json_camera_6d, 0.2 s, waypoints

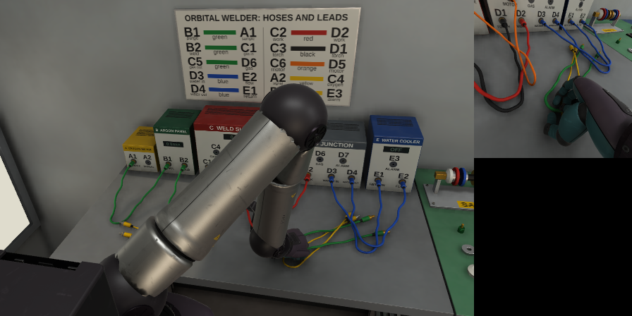R 123 252 1037, -16 60 79, 87 -29 40, 7, tips 17 32 106, 18 63 108, 7 44 74, -10 40 66, -21 39 60. Base. Camera 761, -5 -85 -53
{"arm": {"position": [0.123, 0.252, 1.037], "rotation": [-0.470, -0.748, 0.469, 0.868, -0.295, 0.400], "gripper": 0.007, "thumb": [0.017, 0.032, 0.106], "index": [0.018, 0.063, 0.108], "middle": [0.007, 0.044, 0.074], "ring": [-0.010, 0.040, 0.066], "little": [-0.021, 0.039, 0.060]}, "base": [0.000, 0.000, 0.000]}

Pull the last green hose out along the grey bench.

{"arm": {"position": [0.123, 0.255, 1.038], "rotation": [-0.471, -0.747, 0.469, 0.868, -0.296, 0.399], "gripper": 0.007, "thumb": [0.017, 0.031, 0.106], "index": [0.018, 0.063, 0.108], "middle": [0.007, 0.044, 0.074], "ring": [-0.010, 0.040, 0.065], "little": [-0.021, 0.039, 0.060]}, "base": [0.000, 0.000, 0.000]}
